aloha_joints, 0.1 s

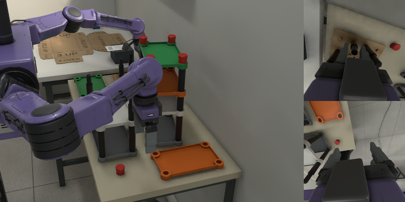R joints 144 74 43 126 70 105 -168, 401 -300 221, 0 0 -100, 0 -100 0, 94. L joints 96 42 51 39 -37 -72 14, 662 503 93, 21 1 -98, 7 -100 0, 38. Torso joints 707. Base. Camera 137 -1114 821, 29 83 -49, 95 -32 1
[1.681, 0.728, 0.889, 0.674, -0.652, -1.251, 0.246, 0.40, 2.506, 1.294, 0.753, 2.195, 1.227, 1.839, -2.926, 1.00, 0.707, 0.000, 0.000, 0.000]

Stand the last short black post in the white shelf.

[1.677, 0.725, 0.891, 0.667, -0.649, -1.254, 0.243, 0.02, 2.505, 1.293, 0.753, 2.195, 1.227, 1.839, -2.925, 1.00, 0.707, 0.000, 0.000, 0.000]
